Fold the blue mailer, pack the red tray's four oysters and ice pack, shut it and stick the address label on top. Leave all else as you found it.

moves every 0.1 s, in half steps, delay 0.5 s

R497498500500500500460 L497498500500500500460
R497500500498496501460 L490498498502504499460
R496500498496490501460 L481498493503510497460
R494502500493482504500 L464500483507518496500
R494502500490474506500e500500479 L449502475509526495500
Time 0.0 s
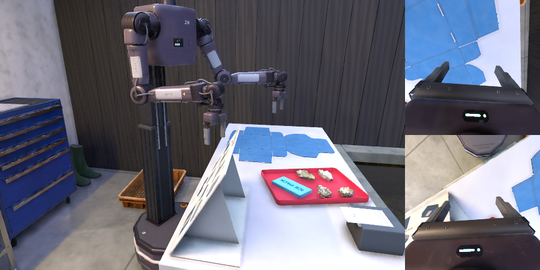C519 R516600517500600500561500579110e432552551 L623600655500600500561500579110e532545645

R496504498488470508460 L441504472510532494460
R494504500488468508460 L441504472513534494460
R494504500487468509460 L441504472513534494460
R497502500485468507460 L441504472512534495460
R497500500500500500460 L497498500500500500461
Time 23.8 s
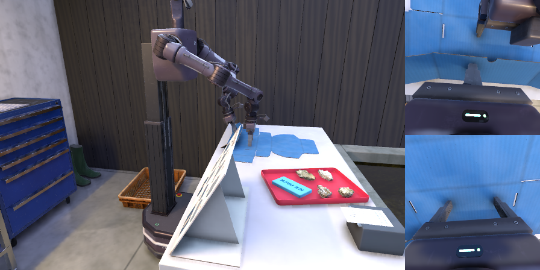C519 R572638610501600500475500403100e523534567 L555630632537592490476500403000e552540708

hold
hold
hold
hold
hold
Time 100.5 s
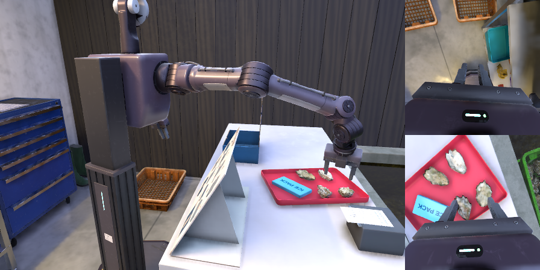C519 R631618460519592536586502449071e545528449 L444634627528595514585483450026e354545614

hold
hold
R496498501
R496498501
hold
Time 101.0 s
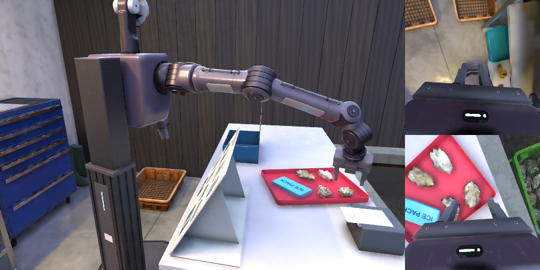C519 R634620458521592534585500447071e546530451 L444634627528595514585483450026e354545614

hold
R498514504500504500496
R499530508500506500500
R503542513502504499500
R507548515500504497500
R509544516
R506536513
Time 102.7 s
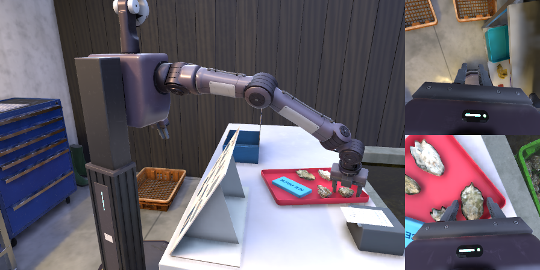C519 R637636463523591534583500444067e549536457 L444634627528595514585483450026e354545614

R497496500500500500460
R497494500500500500490
R497484500499500498490
R497472500500500497490
R497456500
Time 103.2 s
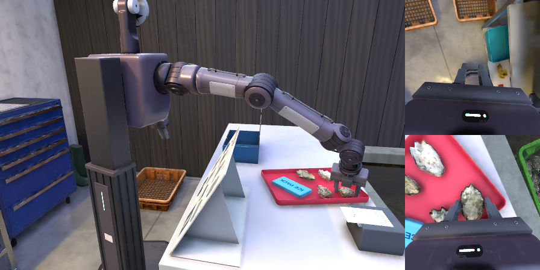C519 R637636463523591534583500444053e550536458 L444634627528595514585483450026e354545614

R496444498
R494450500
R494466500
R496482501
hold
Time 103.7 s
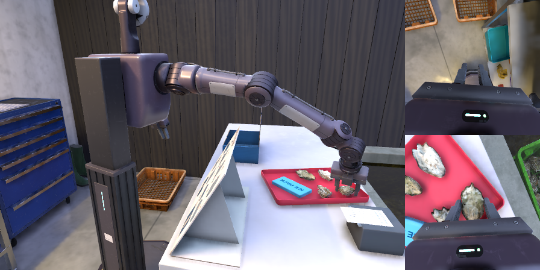C519 R637632463523591533583499444052e549533455 L444634627528595514585483450026e354545614

hold
hold
R482496507500506500500
R466494519500514500500
R445492532499522498500e451490431
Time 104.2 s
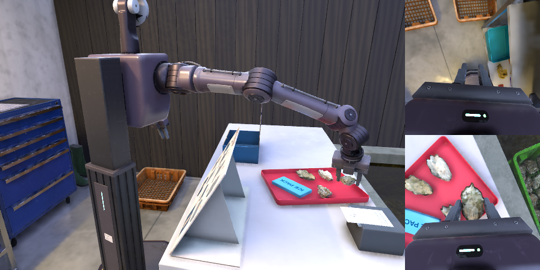C519 R637623463523591534583500444052e547531453 L444634627528595514585483450026e354545614

R430490542497526497500e439500423
R418490549499530496500
R413490552499532496500
R412490555497534497500
R412490555499534498500e464504470
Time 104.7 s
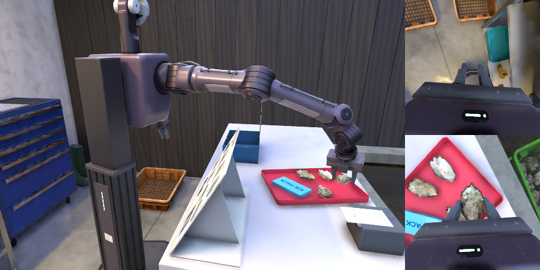C519 R631623467527591530577499436052e541529443 L444634627528595514585483450026e354545614

R411492553499532498500e470510478
R411492553500530497500
R410492554500528497500
R410490554500524500500e506502500
R410492554503520503500e511508504
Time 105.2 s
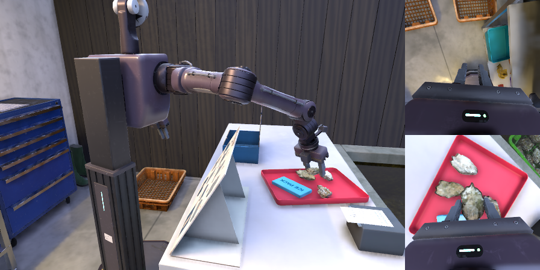C519 R608620481538591518553495415052e525529428 L444634627528595514585483450026e354545614

R410492554505516503500e513504509
R408492553507512502500e518500511
R407492554508508503500e524504516 Le502500499
R408494556508506506500e530508522
R412492560510502505500e539502530
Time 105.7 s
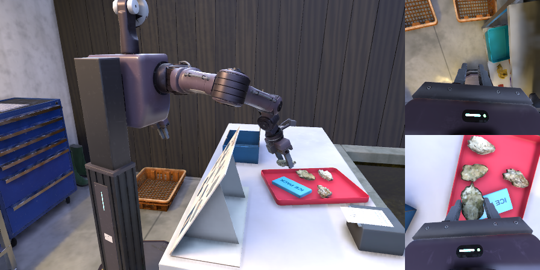C519 R584618496542590508530495405052e522530427 L444634627528595514585483450026e354545614

R421494558510502505500e552504542
R432490562508504503500e568504563 Le503500500
R448490566504508502500
R467486571504512499500
R480494562502512499500
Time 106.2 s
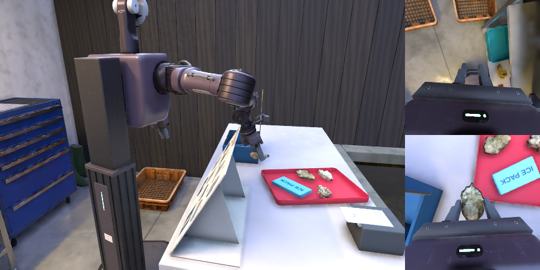C519 R559617511540591512523503403052e528531431 L444634627528595514585483450026e354545614

R495492552500512497500
R498492544500512497500e540486598
R501490544500514497500e534462606
R518486561498518494500e526438631
R533484577493524492500e511432657
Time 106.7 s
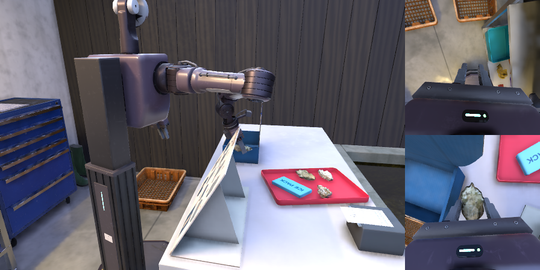C519 R547614529540591513516507402052e549531456 L444634627528595514585483450026e354545614

R539484588492528491500e493432660
R539484588494528490500e474436647
R536494575495526491500e466456622
R528508560496520493500e471490594
R520530538498512494500e481518567
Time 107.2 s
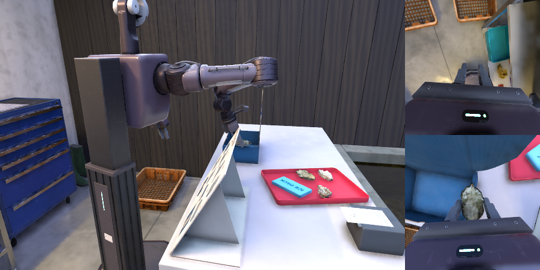C519 R551612545546589504500504400052e557520488 L444634627528595514585483450026e354545614

R514550519500506497500e488530547
R511564506
R507570499500500500500e500550521
R503566495
R502554496
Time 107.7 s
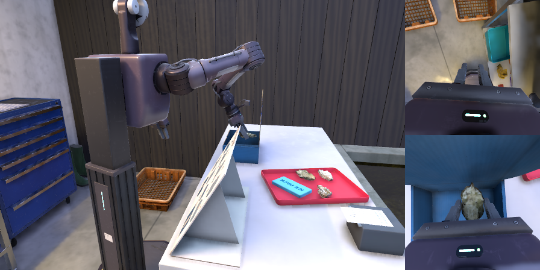C519 R560613564552585489479500402052e550512518 L444634627528595514585482450026e354545614

R500536497
R499522498
R499512498
R500508497500500500511
R500504497
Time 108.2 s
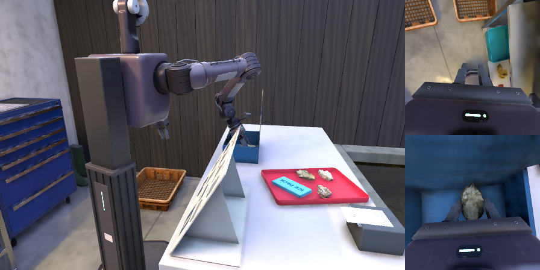C519 R563631565552585488478499403052e549523524 L444634627528595514585483450026e354545614

R499500498
hold
hold
hold
hold
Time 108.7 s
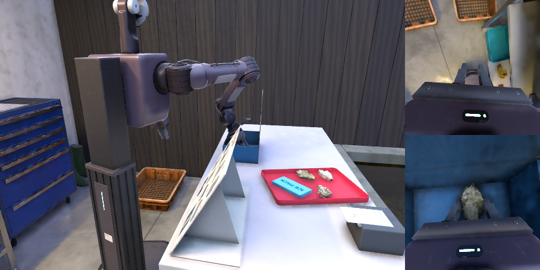C519 R563635565552585488478499403054e549525525 L444634627528595514585482450026e354545614

hold
R502498496
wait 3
R499482498
R499462498
R496436498
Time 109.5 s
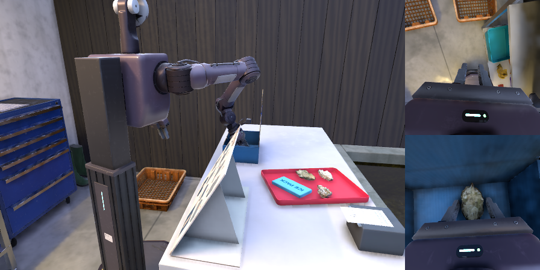C519 R563635565552585488478499403063e549525525 L444634627528595514585482450026e354545614

R493416498
R492414494503502500500e503456476
R491424487506506500507e501450473
R487446469510512502500e505464464
R479468455514516504500e515484444
R475488440521520506500e518498432
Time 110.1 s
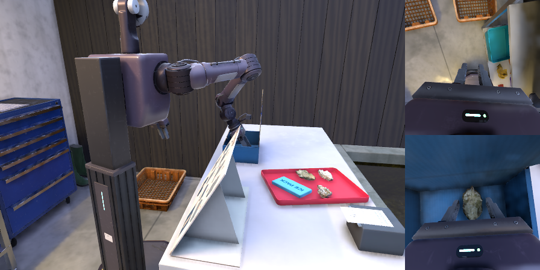C519 R562625565552585488478500402063e550518520 L444634627528595514585482450026e354545614

R472502431524524506500
R471506427524526506500
R470508428524526506500
R470508428524526506500
R471506430525526507500
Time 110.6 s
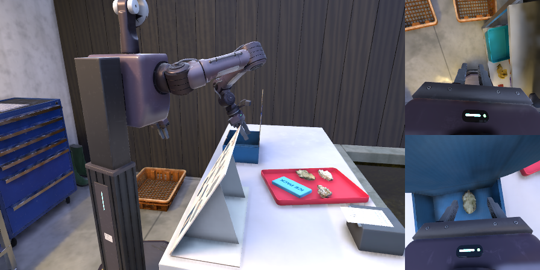C519 R558610558549587492468509406070e553511506 L444634627528595514585482450026e354545614

R474506430525526507500
R478508429522526507500
R488510431518526508500
R502512432515526511500e424572367
R518512432512526514500e410552377
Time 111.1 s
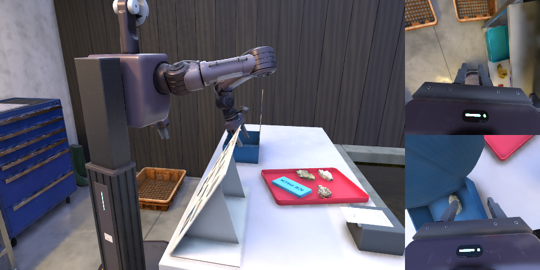C519 R550612538543590501446527420070e556519478 L444634627528595514585482450026e354545614

R532514427507526515500e411524400
R545516429505526515500e431496433
R556518433502526517500e460472460
R568518435500524518500e483464483
R575518437499524520500e503464497
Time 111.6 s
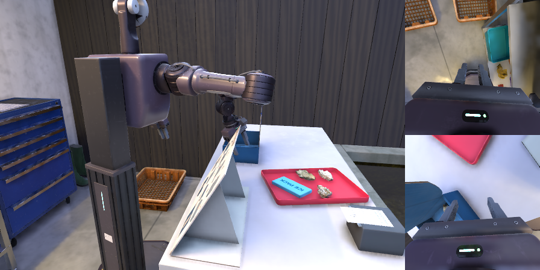C519 R548614520535593509426534442070e538538441 L444634627528595514585483450026e354545614

R577514436497526518500e513476509
R580510436496528517500
R582506439496530514500
R582502442495530512500
R584498441492530509500
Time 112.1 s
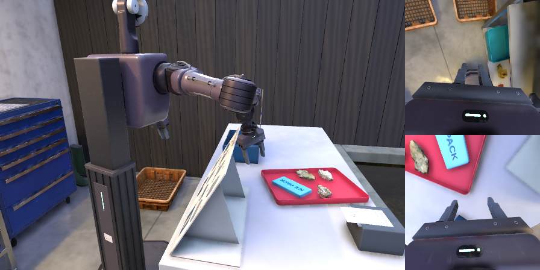C519 R563619501521598504410521463070e528532430 L444634627528595514585483450026e354545614

R585496442492532507500
R586492444494534505500
R586490447493532504500
R582490448490532504500
R577490452491530502500
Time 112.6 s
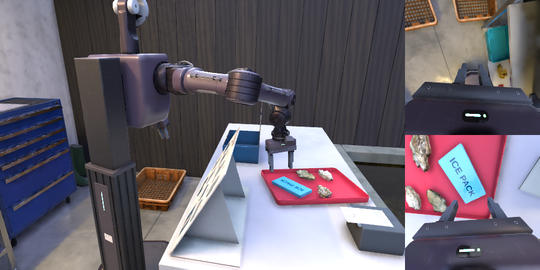C519 R586622485506600497401506489070e535530437 L444634627528595514585483450026e354545614

R562492459494524502500
R545494469494518502500
R525494481496510501500
R508494491499504498500
hold
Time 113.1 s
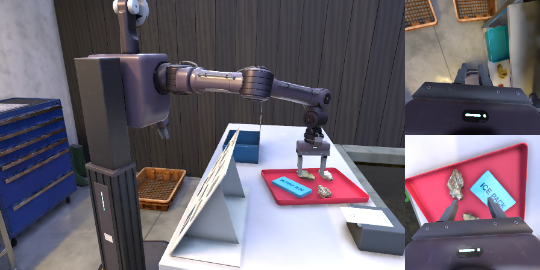C519 R610620470498599489402500519070e548530453 L444634627528595514585483450026e354545614

hold
R497498500
hold
R497498503
R495498504
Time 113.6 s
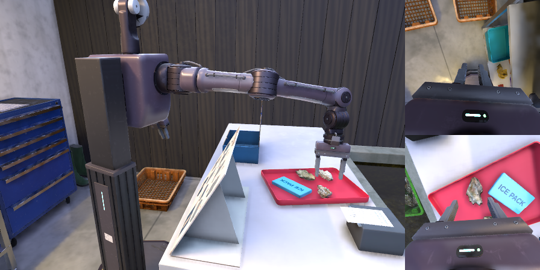C519 R619619464495599487405499530070e552532463 L444634627528595514585483450026e354545614

hold
hold
R495500497500494500511
R493506495500486500500
R493512492500476500500
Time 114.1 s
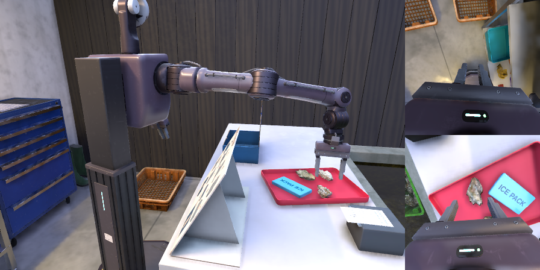C519 R619619465496599487405500530070e552532463 L444634627528595514585483450026e354545614

R491514489500468500500
R490516488500464500500
R491518489499464498500
R492522488499468498500
R494528490502474499500
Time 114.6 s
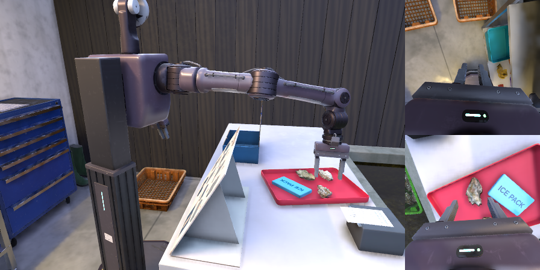C519 R619621464496599487403500523070e551532461 L444634627528595514585483450026e354545614

R495538491502484499500
R496544493500492500500
R498536494
R499522496
R497510497
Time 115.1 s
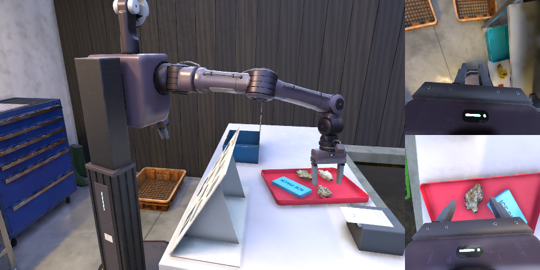C519 R617627461501599485400500491081e549531456 L444634627528595514585483450026e354545614

hold
hold
R497496500500502500460
R497496500500500500460
R497498500502500499460
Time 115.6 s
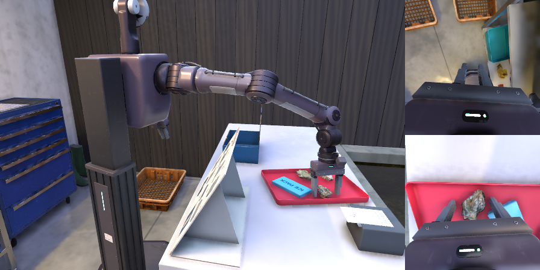C519 R617636460502599486401500486081e550533458 L445634627528595514585483450026e354545614

R497498500502500499460
R497496500500500500460
R497496500500500500490
R497496500500500500490
R497486500500500500490
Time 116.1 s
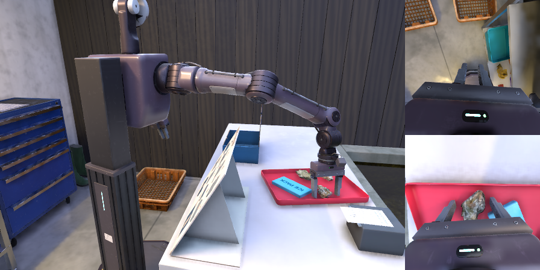C519 R617636460502599486401500486068e550533458 L444634627528595514585483450026e354545614

R497474500
R497456500
R496444498
R497450500
R499468498
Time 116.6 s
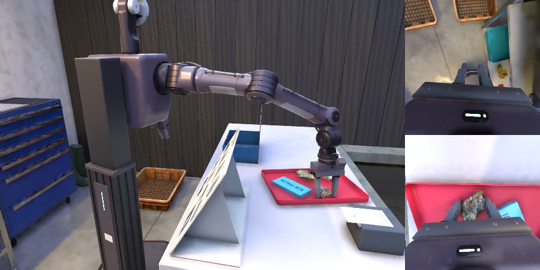C519 R617636460502599486401500486056e550533458 L444634627528595514585483450026e354545614

R497484500
hold
hold
hold
R486488512503498497500
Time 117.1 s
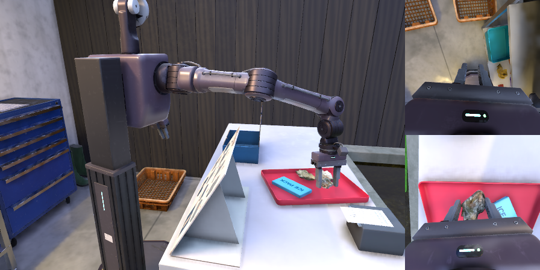C519 R617625460502599486401500486056e548531454 L444634627528595514585483450026e354545614

R471480525505496496500
R452468542509494495500e464498446 Le504498502
R436460558513490494500e453500437
R430456566516488491500e453490443 Le504502502
R427456566513488491500e455476454
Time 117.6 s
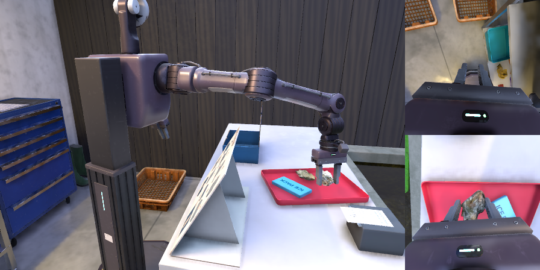C519 R616623461502599487401501485056e547530452 L445634627527595514585483450026e354545614

R426460567512484492500e461470465
R424466565510482494500e468470475
R422474562509478495500e473472481
R419478562507474496500e477482483
R416482562506472498500
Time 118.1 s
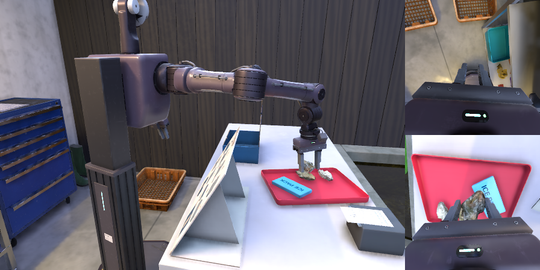C519 R600613476511599498403510477056e534527436 L444634627528595514585483450026e354545614

R412490560503468497500
R412492558502466496500
R411494556500466497500
R409496557500466497500e511508506
R411496559500464497500
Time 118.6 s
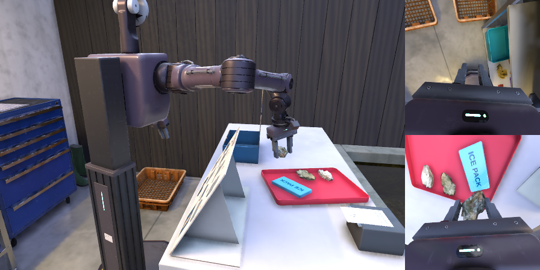C519 R579606494515599508411517458056e526521430 L444634627528595514585483450026e354545614

R416494559500466497500
R423496561500466497500
R434498565499468498500
R447498567499470498500
R461500574496472498500
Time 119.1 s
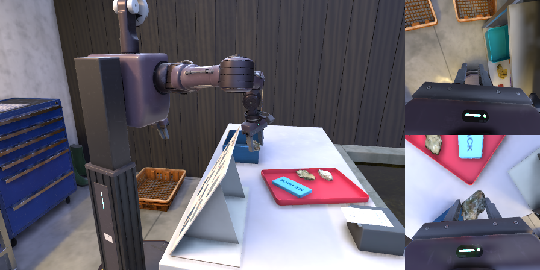C519 R555605510515598514430520431056e527522431 L444634627528595514585483450026e354545614

R475502578495474497500
R488502581495476497500
R500502585493478498500e550518613 Le501498502
R512504590493480498500e543496616
R525502593492480497500e529478615 Le501498502
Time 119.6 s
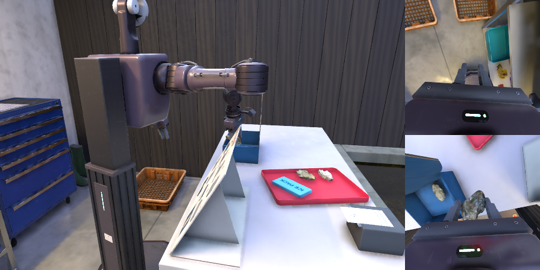C519 R539605528513598516454520413056e543526447 L444634627528595514585483450026e354545614

R527504593492480497500e517470615
R532504594492482497500e508460613 Le502508499
R532506594490482498500e496450615
R532504594492482497500e485452614
R532502594492482497500e475460612
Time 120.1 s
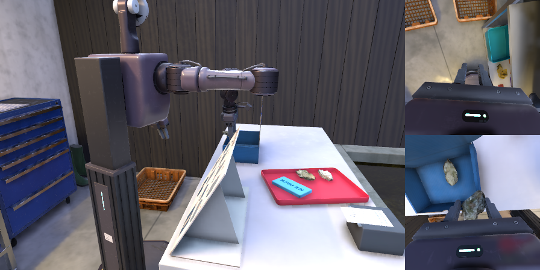C519 R540606553511599511474514404056e556529477 L444634627528595514585483450026e354545614

R532506592492482497500e470482608
R528514579495484497500e469502593
R522526563496488498500e470514579
R514544541497492500500
R507558520
